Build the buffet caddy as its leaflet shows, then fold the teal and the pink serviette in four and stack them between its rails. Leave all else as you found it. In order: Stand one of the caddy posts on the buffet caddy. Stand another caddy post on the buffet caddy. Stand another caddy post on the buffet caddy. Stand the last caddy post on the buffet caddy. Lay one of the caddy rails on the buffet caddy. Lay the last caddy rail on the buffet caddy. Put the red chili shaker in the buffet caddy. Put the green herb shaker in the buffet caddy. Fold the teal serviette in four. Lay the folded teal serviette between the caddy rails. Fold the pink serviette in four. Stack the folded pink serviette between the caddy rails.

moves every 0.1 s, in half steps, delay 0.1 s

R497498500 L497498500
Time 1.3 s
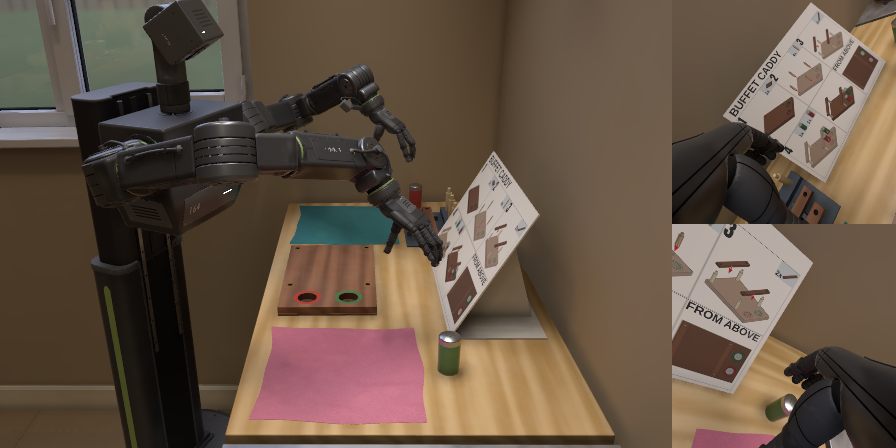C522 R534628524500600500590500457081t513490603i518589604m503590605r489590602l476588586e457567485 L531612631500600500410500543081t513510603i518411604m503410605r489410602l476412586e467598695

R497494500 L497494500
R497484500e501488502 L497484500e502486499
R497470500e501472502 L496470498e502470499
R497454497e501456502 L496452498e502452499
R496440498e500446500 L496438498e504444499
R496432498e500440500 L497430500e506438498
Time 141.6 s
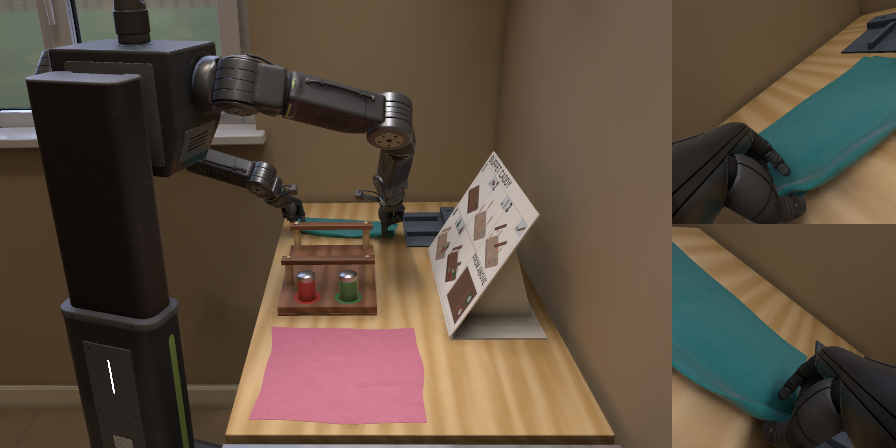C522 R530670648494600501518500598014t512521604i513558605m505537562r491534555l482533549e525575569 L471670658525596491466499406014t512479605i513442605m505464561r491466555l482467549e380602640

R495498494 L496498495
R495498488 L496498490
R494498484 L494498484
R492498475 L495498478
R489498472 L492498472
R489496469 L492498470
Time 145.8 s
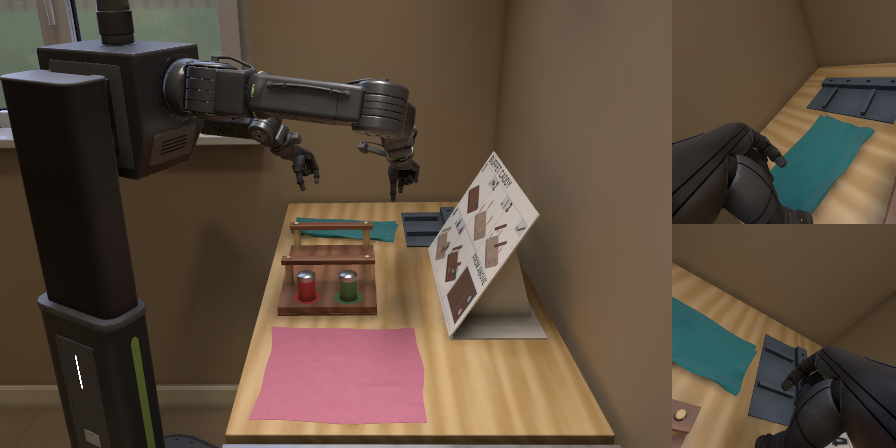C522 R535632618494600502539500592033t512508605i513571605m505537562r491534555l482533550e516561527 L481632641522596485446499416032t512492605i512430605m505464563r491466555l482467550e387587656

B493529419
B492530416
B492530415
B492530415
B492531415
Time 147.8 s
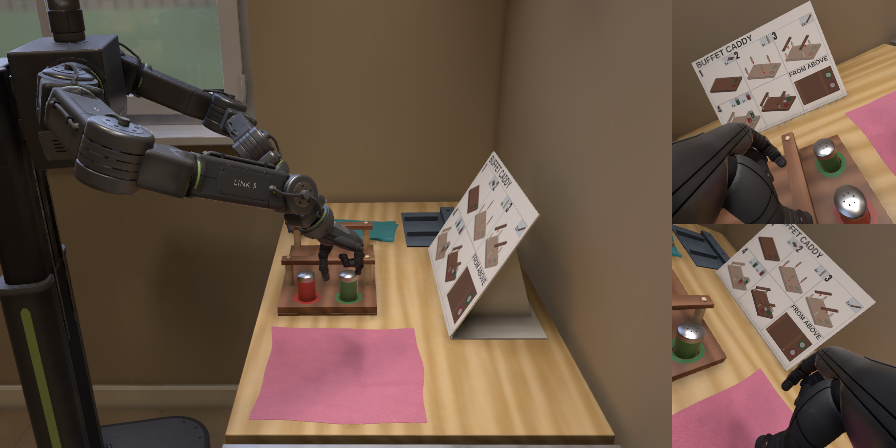C522 R501633514497600506594500534033t512508605i513571605m505537562r491534555l482533550e421561466 L481632570504596474402499482032t512492605i512430605m505464563r491466555l482467550e427587648

R495482512 L498486510500502500500e508480509
R497470527503502500500 L500474518502504499500e513464518
R498462552 L506466537503506500500e512456535
R497466579506504500500 L510468557503508500500e503462550
R496474609507504502500 L514472580503510500500e492470567
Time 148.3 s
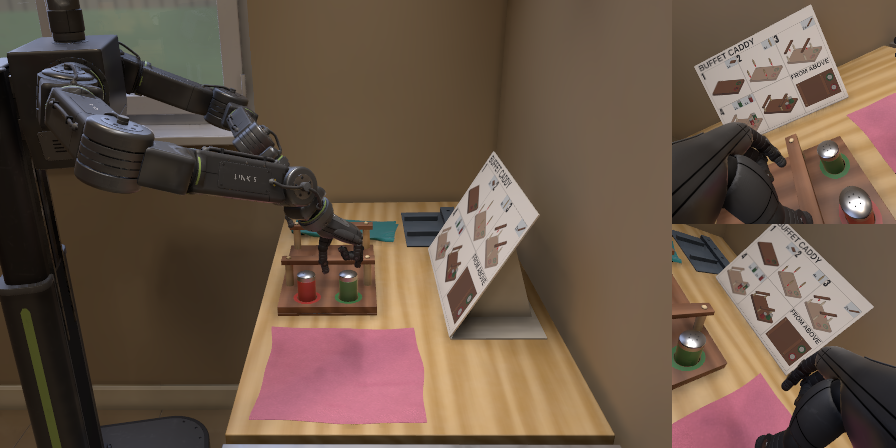C522 R501629517497600507594500534033t512508605i513571605m505537562r491534555l482533550e421560467 L481630572504597475401500483032t512492605i512430605m505464563r491466555l482467550e429583651

R497480632507506502500 L517480596503512500500e483474581
R496488649510506502500 L520486612504514499500e475474588
R496494657510506502500 L522492624506514500500e466480590
R494500658510506502500 L524496629506514500500e459486588
R494502658510506502500 L524500632506514500500
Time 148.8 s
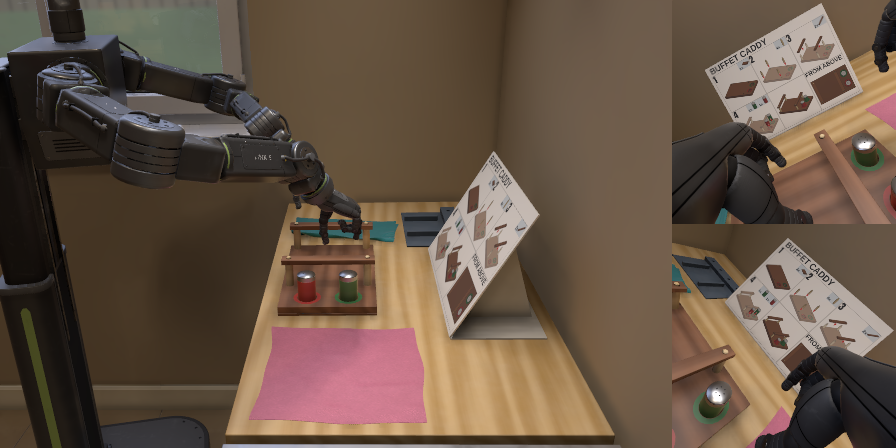C522 R500626543496599512595500530033t512508605i513571605m505537562r491534555l482533550e432562475 L485626590502597477400500491032t512492605i512430605m505464563r491466555l482467550e425578667

R494502661510508502500 L524502632506516500500
R494504661510508502500 L526502634506516498500
R494502661511508501500e561530611 L526502634506516498500
R494504661511506501500e556526620 L524504635506514498500
R495502660510506499500 L524502632506514500500
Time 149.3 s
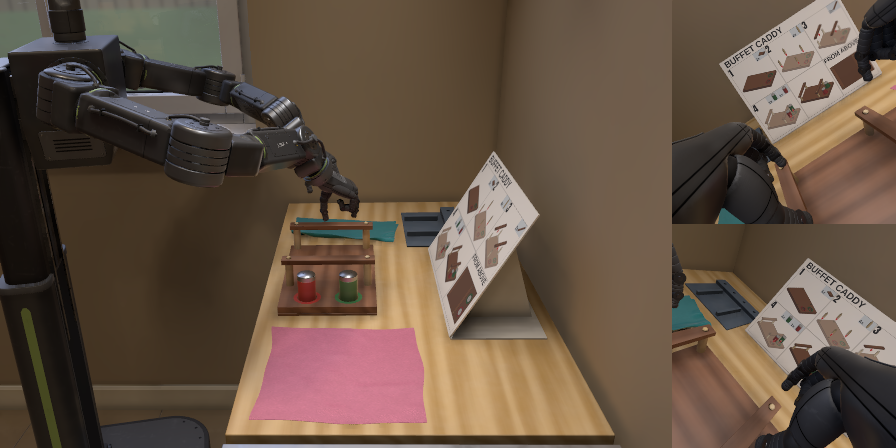C522 R500627575495598519597500525033t512508605i513571605m505537562r491534555l482533550e445568494 L490626617500598481400501502032t512492605i512430605m505464563r491466555l482467550e416575682

R495502660510506499500 L524502632506514500500
R494502658510506499500 L524502632506516500500
R494504658511506501500e521524641 L524504632507516499500e477480528
R494504658510506502500e512518646 L524504632506516498500
R494506658510508502500e500516650 L524506629506514498500
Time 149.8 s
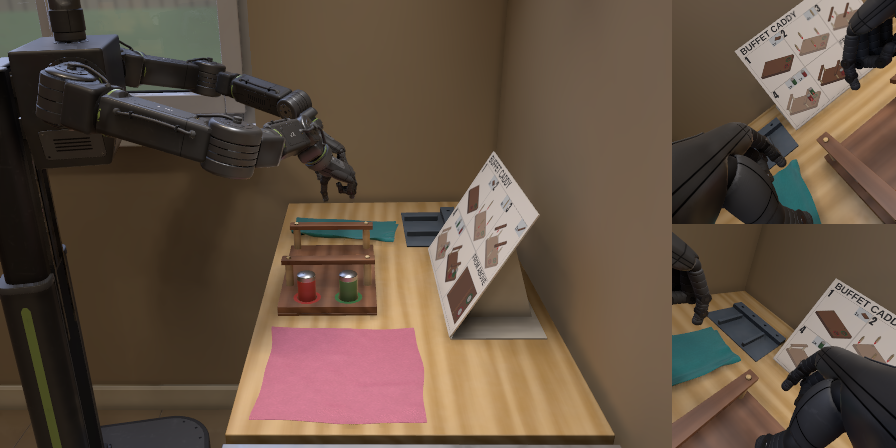C522 R499627607495597525598500521033t512508605i513571605m505537562r491534555l482533550e453573519 L495628644498599484401500513032t512492605i512430605m505464563r491466555l482467550e409571691

R496508657511508501500e489516655 L523512625506514498500
R496514651510508499500 L523516618507514499500
R496520636510506499500 L519524602507514499500
R497528616507506499500 L515528582504512499500
R497536582507504499500 L509534556504508499500
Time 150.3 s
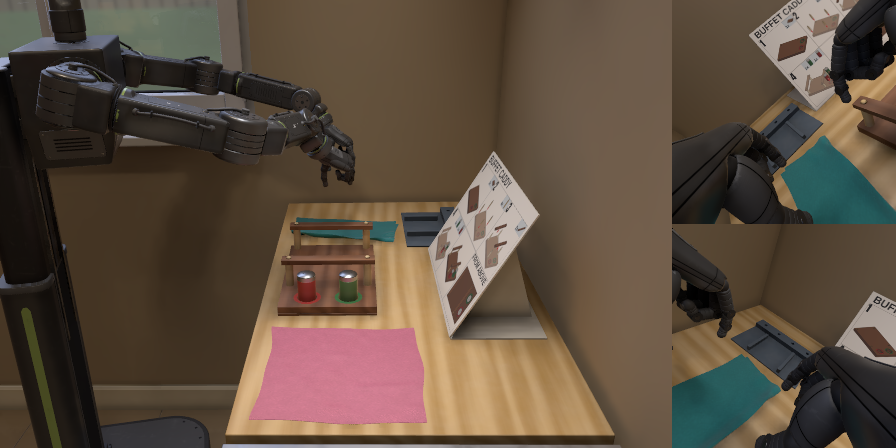C522 R499630638494595532599501517033t512508605i513571605m505537562r491534555l482533550e451576550 L501630669497599488403500523032t512492605i512430605m505464563r491466555l482467550e407571692

R498540552 L505534533504506499500
R498530523504502499500 L500526516
hold
hold
hold
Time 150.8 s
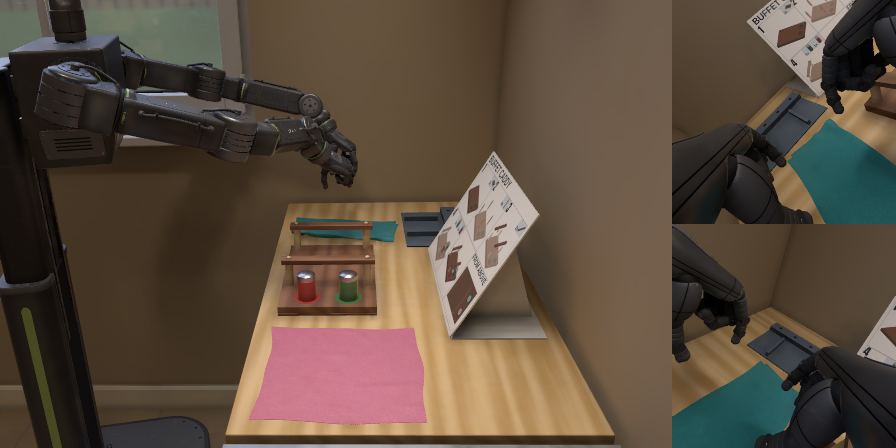C522 R498636650494594535599501515033t512508605i513571605m505537562r491534555l482533550e444580564 L502636677497599490404500527032t512492605i512430605m505464563r491466555l482467550e409575690

hold
hold
R497498497
R498498494
R498498491 L499496493
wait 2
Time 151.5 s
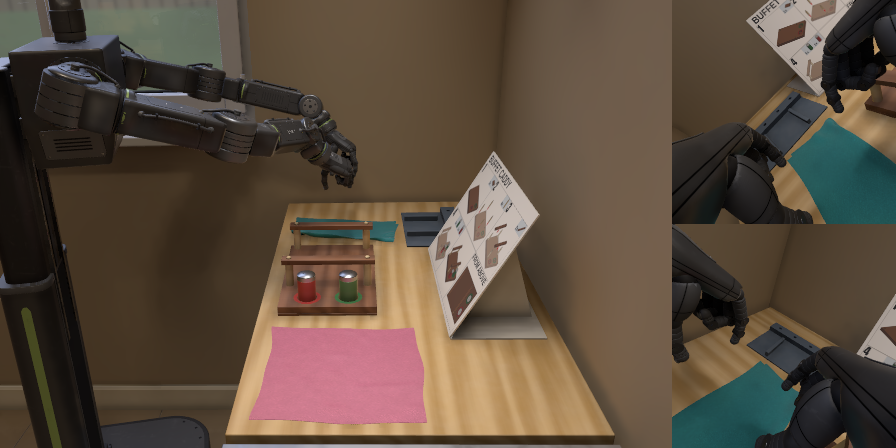C522 R499637650494593535599500514033t512508605i513571605m505537562r491534555l482533550e444580564 L502637677497599490404500527032t512492605i512430605m505464563r491466555l482467550e409575690

hold
hold
R497500497 L496500495
R497508497e500506506 L496508495e505510496
R497522497e500520506 L497522497e505524496
R497540497e500540506 L497540497e505544496
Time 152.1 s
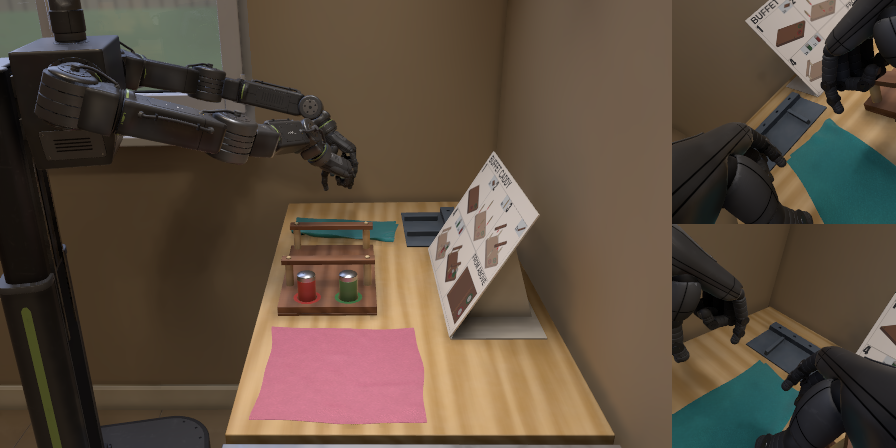C522 R499638650494593535599501514033t512508605i513571605m505537562r491534555l482533550e444580564 L502637676497599490404500527032t512492605i512430605m505464563r491466555l482467550e409575689

R497556497e495556507 L499556498e505558493
R497568497e492564509 L497568497e505566490
R497564497e494562508 L497564497e506564492
R497562497e495560507 L497560497e505562493
R496558495e497560505 L497556497e503562495
